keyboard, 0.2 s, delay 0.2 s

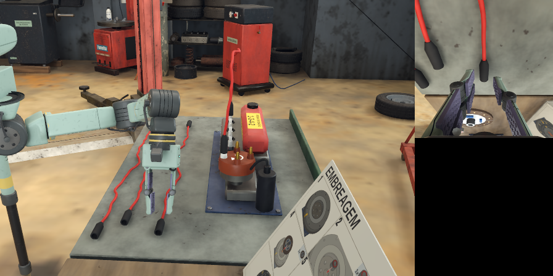R -109 513 821, -2 93 -37, 100 0 -6, 32. Base. Camera 573, 0 38 93, 100 -1 0

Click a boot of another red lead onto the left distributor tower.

> f10 s1 x1
